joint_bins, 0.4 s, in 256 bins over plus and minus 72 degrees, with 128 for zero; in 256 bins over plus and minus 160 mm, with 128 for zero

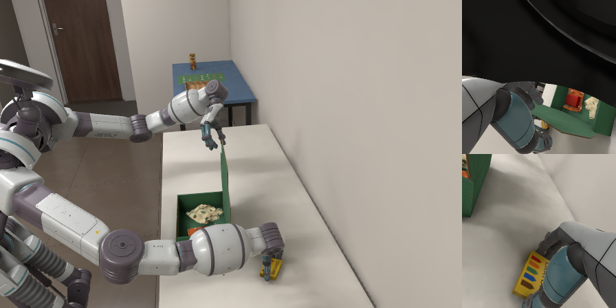R joints 90 37 -70 53 102 -58 -56, 911 -283 23, 1 0 -100, 51 86 0, 85, tips 21 1 154, 33 107 155, 9 107 154. L joints 83 35 -30 79 108 -99 -96, 778 189 306, 28 -45 -85, 62 76 -20, 60, tips 22 -18 153, 33 -98 155, 9 -98 154. Torso joints 465. Base. Camera 636 -1301 1041, 12 88 -47, 99 -15 -3

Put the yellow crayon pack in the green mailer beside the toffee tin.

133 131 127 134 128 125 134 151 128 128 128 128 128 128 128 128 128 128 128 128 128 128 128 128 129 128 128 128 128 128 128 128 128 128 128 128 128 128
